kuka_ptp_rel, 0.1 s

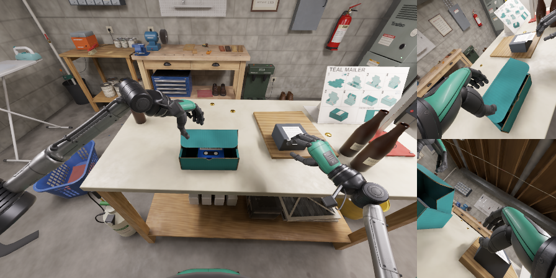R joints -13 13 25 111 97 -45 -76, 471 -303 1033, 75 33 -58, 51 28 81, 27, tips 15 26 124, 21 68 125, 4 68 125, -13 70 122, -27 72 109. L joints 51 41 -47 112 56 -64 21, 501 50 1105, 8 -21 -97, -80 56 -19, 58, tips 15 -11 124, 21 -84 125, 4 -84 125, -12 -84 122, -27 -84 111. Torso joints 375. Base. Head 0 42. Camera 93 0 1438, 73 0 -68, 0 -100 0

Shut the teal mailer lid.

R: PTP_REL {A1 -1.60, A2 -0.29, A3 -0.42, A4 0.31, A5 1.72, A6 4.76, A7 -1.73}
R: GRIP(29.6)
L: PTP_REL {A1 2.34, A2 -2.95, A3 -1.45, A4 -1.84, A5 -1.88, A6 -4.53, A7 3.84}
L: GRIP(58.0)
